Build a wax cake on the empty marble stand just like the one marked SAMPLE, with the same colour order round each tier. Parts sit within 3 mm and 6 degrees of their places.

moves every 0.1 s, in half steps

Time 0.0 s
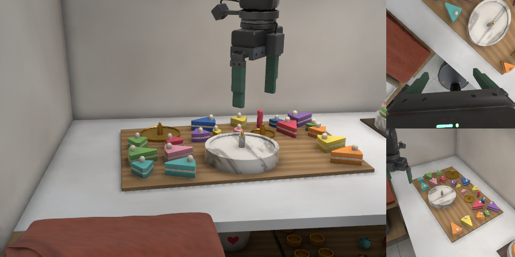C520 R529559449500600500559500581110e594456400

R502498500
B503503500
B511509500
B522518500
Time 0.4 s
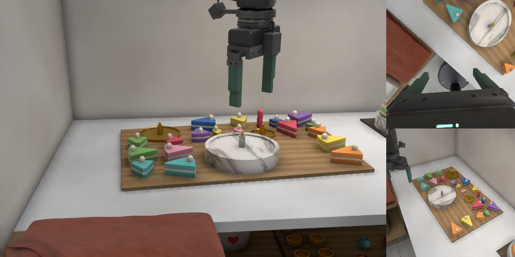C520 R526559449500600500559500581110e592456400

B533527500
B541534500
R496502499 B546538500
B547539500
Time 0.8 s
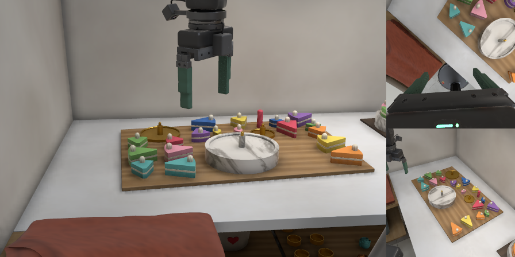C520 R503559447500600500559500581110e571456399

B546538500
B542535500
B536529500
B526522501
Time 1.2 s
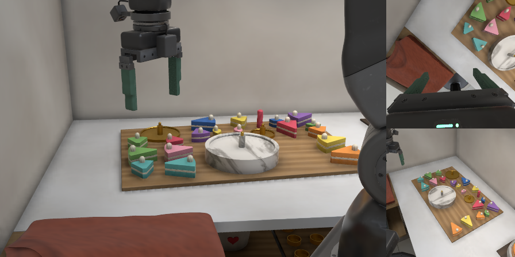C520 R480559446501600500559500581110e548456398

B516513501
hold
hold
hold
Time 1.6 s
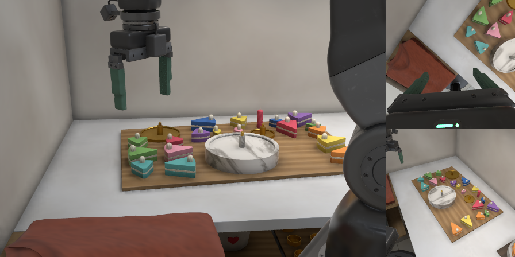C520 R478559446500600500559500581110e543456397

hold
hold
hold
hold
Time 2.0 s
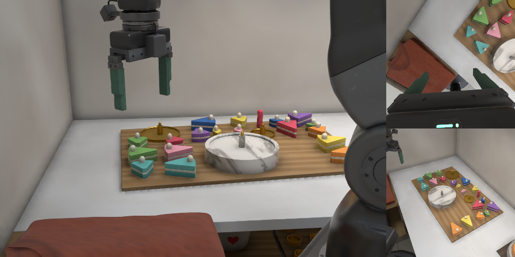C520 R477559446500600500559500581110e543456397

R514502515500500500460
R528504534500500502460
R548508557500500502460
R565510575500498500500
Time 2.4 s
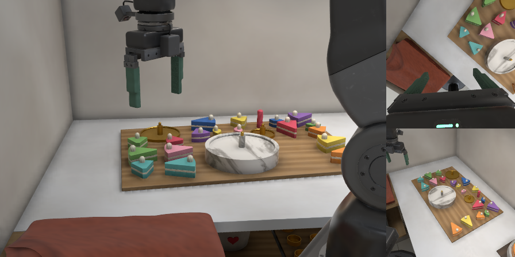C520 R485560454499600500559501581100e544456399

R576514591
R580514598502498500460
R583514600502498500460
R583514600501498498477
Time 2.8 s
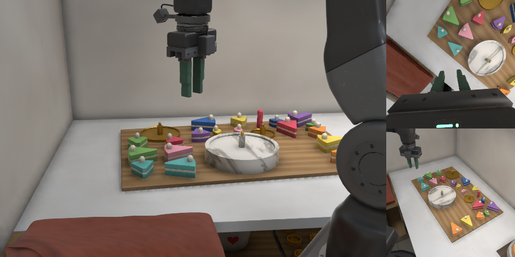C520 R502564475499600500557501582026e545457407

R583516600
R583516600
R583514602502498500500
R583514602
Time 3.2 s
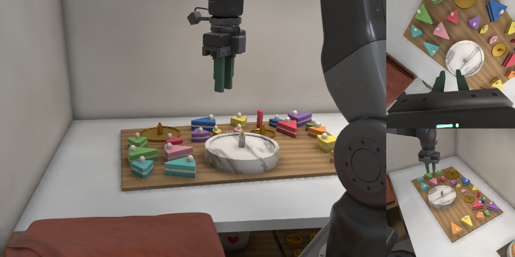C520 R519567496499600500556501583026e546460420

R583516600
R583516600
R583514600502498500500
R583514600
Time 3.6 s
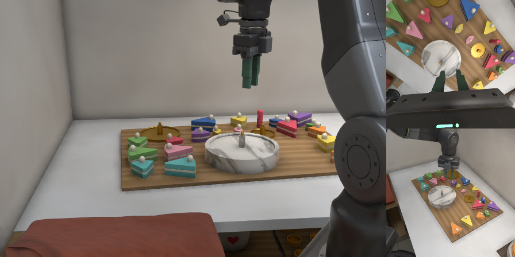C520 R537570518499600500555501583026e549466435

R582514598500498498500
R580514598
R581514600502498500500
R580516597
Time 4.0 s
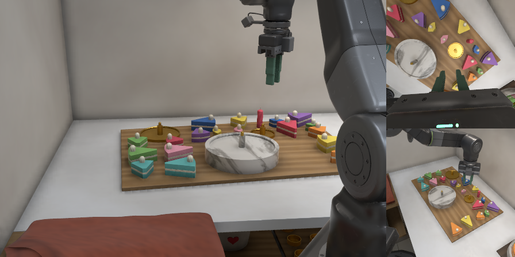C520 R555574539499600499554501584026e554476452

R574518588502498500500
R563520576
R545522551
R527522529
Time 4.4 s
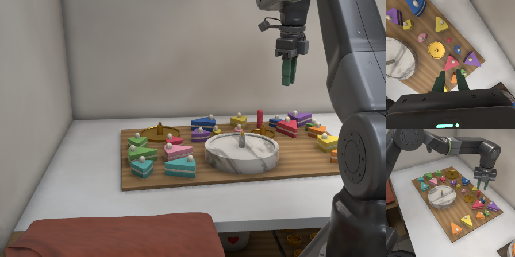C520 R567579553499600499554501584026e560488465

R510512510
R502504501
hold
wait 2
R501496498
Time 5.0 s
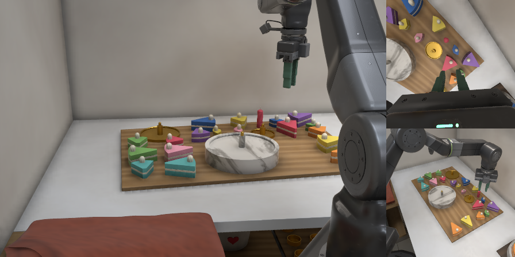C520 R568580554500600500554500584026e560490467

R501494496
hold
hold
hold
R501520498
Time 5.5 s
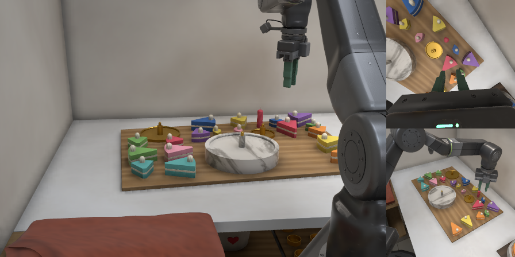C520 R568580554500600500554500584026e560490467

R501544498500498500500
R501570498
R503584497
R503574497
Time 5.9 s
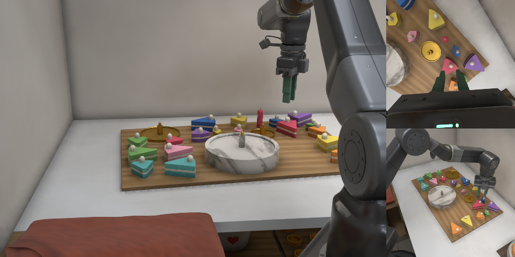C520 R568593554500600500553501585026e560494471

R501550498
R500522498
hold
R501498498
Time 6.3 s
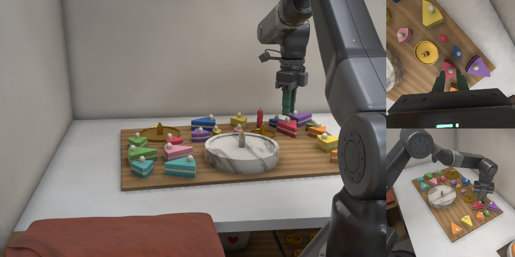C520 R568600554500600500553500585026e560497473

hold
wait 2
R500510498
R500522498
R500526498500498500500
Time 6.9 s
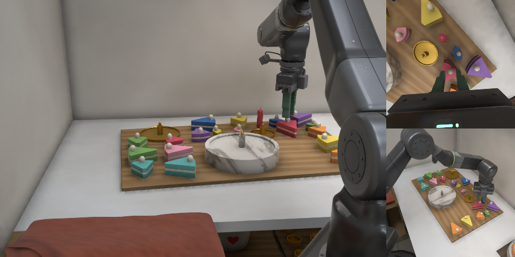C520 R568602554500600500553500585026e560498474

R500520498500498500474
R500512498
hold
hold
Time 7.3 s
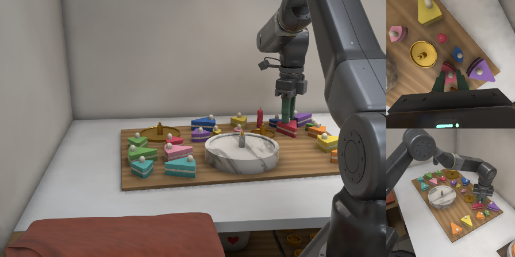C520 R568606554500600500552500585018e559500475

hold
hold
R499496496502502500500
R498484492502508500500
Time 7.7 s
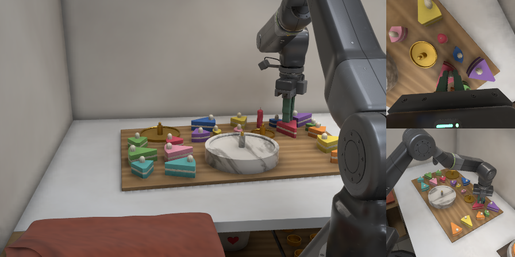C520 R568606554500600500553500585013e559500475

R494470485500516500500
R487464472500532500500
R480468459500552500500
R475472444498570500500
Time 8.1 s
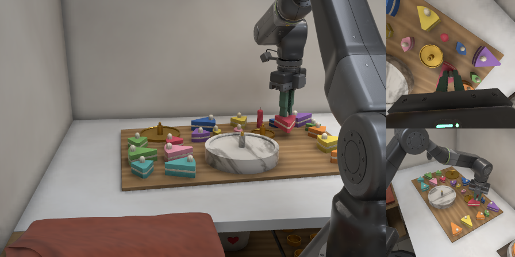C520 R565599548500600500576500565013e558493470

R469476437498582500500
R468478433500586500500
R468478433500588500500
R468478431500588500500
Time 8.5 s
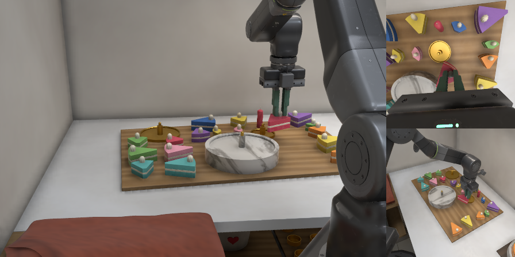C520 R558595534500600500600500507013e555483460

R468478433498590500500
R466478434498590500500
R468478433500588500500
R468478431500588500500
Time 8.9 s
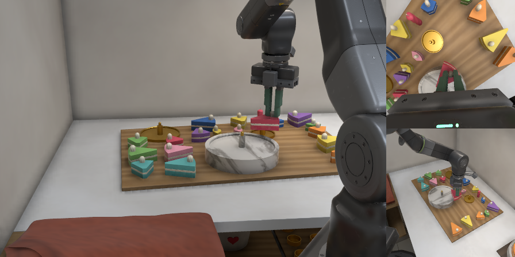C520 R551591521501600500584499445013e552475450

R468478431500590502500
R466478434500590500500
R466478434500588500500
R468480433500588500500
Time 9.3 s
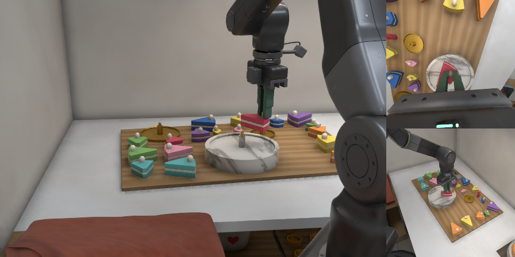C520 R543587507501600500533500405013e550468439

R468480431500590502500
R468482431499588502500
R469482435498586500500
R473488445500576500500
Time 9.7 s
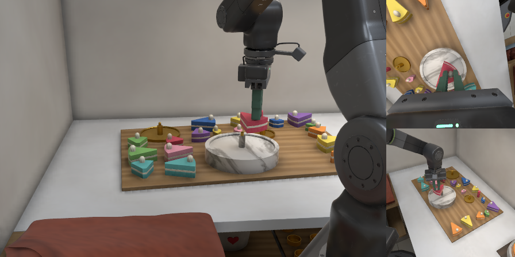C520 R536583494500600500470500405013e549463428

R477496454500562500500
R484504465500544500500
R491508478500528500500
R496506491500514500500
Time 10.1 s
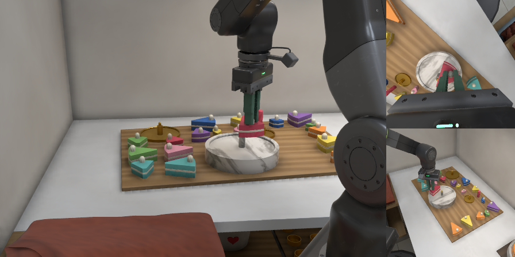C520 R533584487500600500444500417013e548461423

R499502496
hold
hold
R501518498
R501536498500498500500
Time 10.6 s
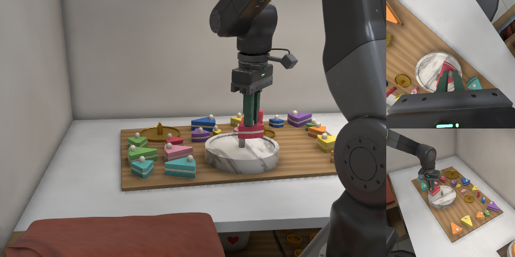C520 R533585487500600500443500418013e548461424

R501546498
R502544500
R500534502
R500522502
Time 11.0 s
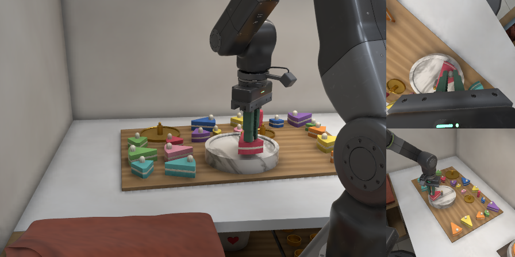C520 R533595488500600499444500417013e545465430

R500514502
R500512500
R500506498
hold
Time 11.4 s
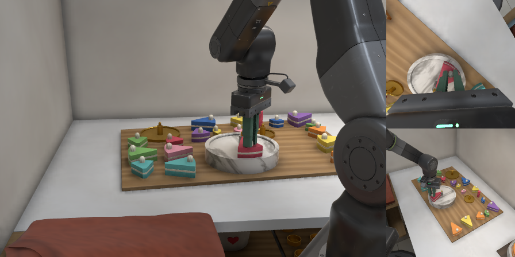C520 R533598488500600499444500417013e543466433

hold
hold
R500498498500500502513
hold
hold
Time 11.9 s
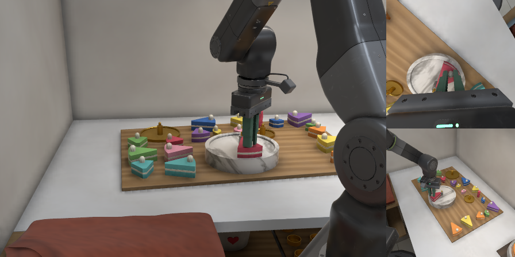C520 R533598488499600500444499417014e544466432

hold
hold
hold
R502490500
R504474499
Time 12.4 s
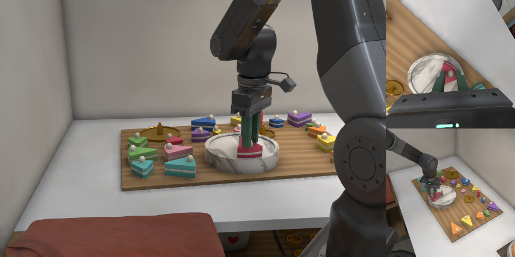C520 R533597488500600500444499417026e544466432

R511458504500496500500
R523450511500490500500
R541458525500482500500
R562478537500474500500
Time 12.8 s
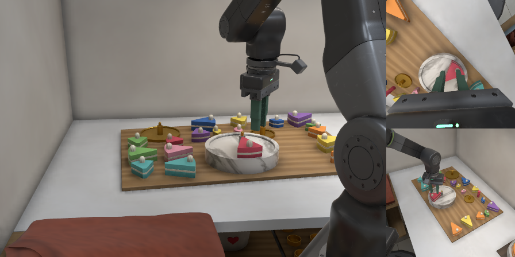C520 R540588492499600500452499412026e549463428

R579498548500468498500
R591512557501462498500
R598520559502460500500
R600522559500458500500
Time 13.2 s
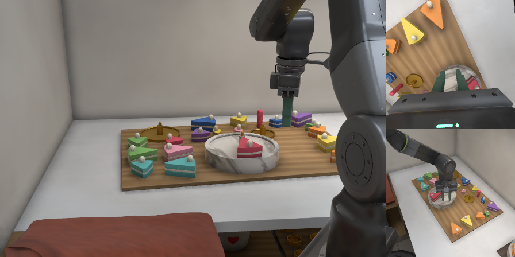C520 R559591504499600500478500402026e556466437

R598520559500458500500
R598522559502460500500
R590522553501464498500
R576524546501468498500
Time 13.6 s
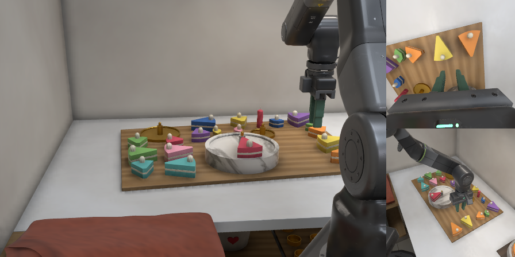C520 R579596516500600499506499400026e565473449

R555524534502476500500
R533524519500484500500
R516516509
R505508503
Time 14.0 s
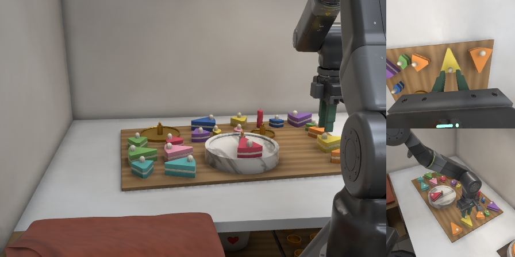C520 R586600520500600499516499401026e569478455

R501500498502500500500
R499498496
R500498498
R500506498
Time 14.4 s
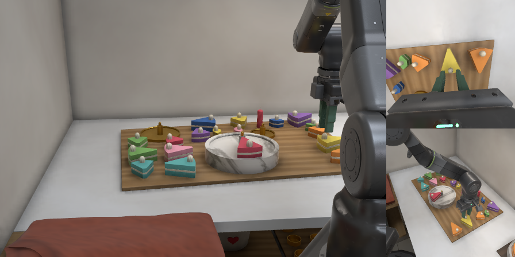C520 R586600520500600500516500401026e569478455

R500516498
R500524498
R500524498
R501518496500500500474
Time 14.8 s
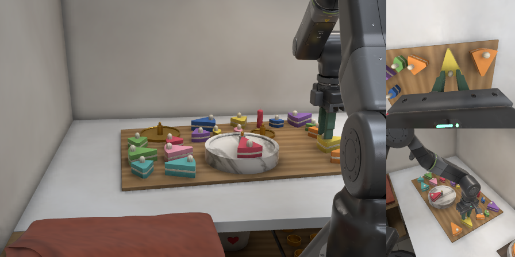C520 R586605520500600500516500401026e569480458

hold
R500500498
hold
hold
hold
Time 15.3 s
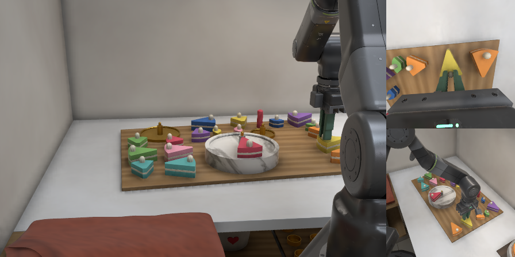C520 R586606520500600500516500401013e569480458

R497490497500496500500
R493476496500488500500
R483466488500472500500
R470462478500452500500
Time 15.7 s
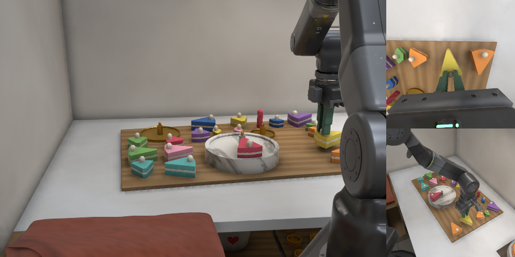C520 R584602519500600500526500404013e568478455

R458464471500432500500
R451468466500418500500
R446470463500412500500
R444470464500408500500
